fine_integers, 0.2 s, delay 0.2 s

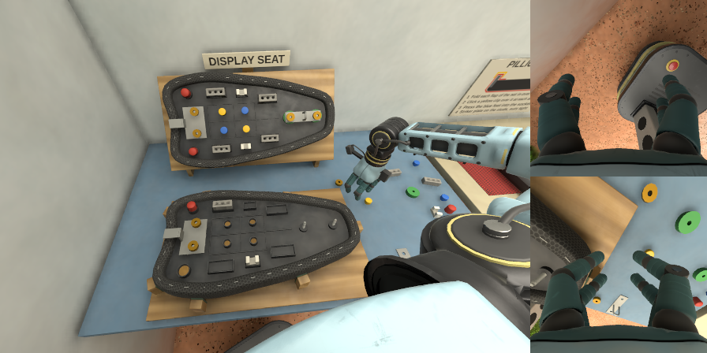R 334 -497 901, 0 -1 -100, 12 -99 1, 36, tips 18 -26 131, 19 26 131, -19 26 131, -19 -25 131. L 63 318 485, 0 0 -100, 48 -88 0, 112, tips 19 66 131, 19 -66 131, -19 -66 131, -19 66 131. Base. Head -29 50. Camera 118 -38 1452, 56 -31 -77, -48 -88 0
33387,-49676,90094,31303,1952,-22,3639,1839,-2625,13096,1857,2634,13097,-1857,2566,13102,-1857,-2549,13094,6327,31792,48525,-30444,-7748,11,11170,1857,6610,13104,1857,-6606,13105,-1857,-6606,13105,-1857,6613,13102,0,0,0,-5007,8719

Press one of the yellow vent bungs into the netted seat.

30045,-57579,85783,31379,-819,46,3653,1840,-2619,13156,1857,2603,13093,-1857,2539,13083,-1857,-2517,13072,6331,31783,48525,-30439,-7745,15,11170,1857,6610,13104,1857,-6606,13105,-1857,-6606,13105,-1857,6614,13101,-3,-7,-1,-5005,8719
